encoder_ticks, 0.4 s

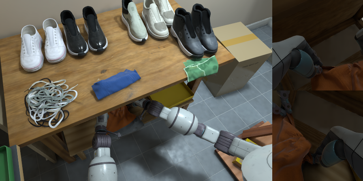R joints 76 10 -42 84 -1 -43 42, 939 97 383, 37 25 -89, 89 16 42, 0, tips 20 53 153, 30 63 155, 6 60 154. L joints 60 35 -20 93 5 -3 32, 943 268 472, 78 -23 -58, -55 16 -82, 0, tips 22 -46 154, 30 -64 155, 6 -61 153. Torso joints 89. Base. Camera 342 345 1495, 50 -25 -83, -43 -90 1
2912,2163,1564,3006,2032,1557,2531,0,20,53,153,30,63,155,6,60,154,2733,2445,1817,3101,2103,2016,2417,0,22,-46,154,30,-64,155,6,-61,153,89,0,0,2048

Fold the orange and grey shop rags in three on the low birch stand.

2911,2163,1564,3002,2031,1558,2531,0,23,68,147,29,50,150,6,57,152,2729,2437,1825,3098,2096,2026,2411,0,25,-75,142,29,-43,146,7,-54,150,89,0,0,2048
